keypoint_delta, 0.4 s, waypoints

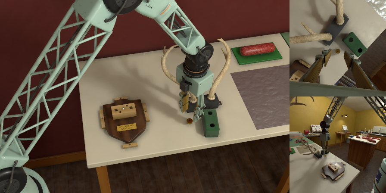R 164 1240 1012, 0 100 0, 65 0 -76, 58. Camera 1312, -2 75 66, 100 2 0

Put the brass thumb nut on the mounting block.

R498518500511501488490500513
